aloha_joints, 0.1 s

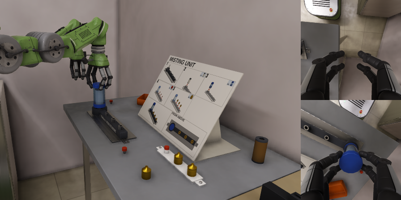R joints -39 32 47 28 52 -137 -28, 519 161 138, 0 0 -100, -49 87 0, 37, tips 19 -27 146, 18 27 146, -18 28 146, -18 -28 146. L joints 30 4 62 52 104 165 -12, 484 433 128, 0 0 -100, -6 100 0, 32, tips 19 24 147, 18 -24 146, -18 -24 146, -18 24 146. Torso joints 736. Base. Camera 203 -899 418, 46 84 -30, 88 -47 4
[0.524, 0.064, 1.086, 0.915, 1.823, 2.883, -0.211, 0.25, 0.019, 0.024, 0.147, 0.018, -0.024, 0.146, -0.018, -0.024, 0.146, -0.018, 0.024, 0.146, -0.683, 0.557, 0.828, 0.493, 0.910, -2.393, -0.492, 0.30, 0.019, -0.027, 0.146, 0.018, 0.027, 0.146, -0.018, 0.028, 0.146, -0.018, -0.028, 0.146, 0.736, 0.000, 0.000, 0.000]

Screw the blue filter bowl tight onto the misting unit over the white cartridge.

[0.524, 0.063, 1.083, 0.919, 1.824, 2.882, -0.210, 0.26, 0.019, 0.024, 0.147, 0.018, -0.024, 0.146, -0.018, -0.024, 0.147, -0.018, 0.025, 0.147, -0.681, 0.548, 0.881, 0.428, 0.881, -2.352, -0.056, 0.18, 0.019, -0.011, 0.141, 0.018, 0.003, 0.138, -0.018, 0.004, 0.138, -0.018, -0.003, 0.137, 0.736, 0.000, 0.000, 0.000]
